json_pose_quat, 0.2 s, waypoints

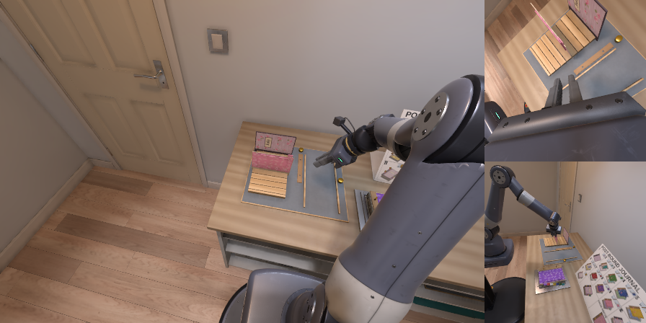R 518 11 182, 13 51 -85, 93 -36 -8, 15. Base. Camera 16 170 731, 62 14 -77, 22 -97 0
{"arm": {"position": [0.518, 0.011, 0.182], "rotation": [0.182, -0.801, -0.534, -0.201], "gripper": 0.015}, "base": [0.000, 0.000, 0.000]}

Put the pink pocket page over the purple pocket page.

{"arm": {"position": [0.529, 0.044, 0.188], "rotation": [0.200, -0.748, -0.592, -0.224]}}
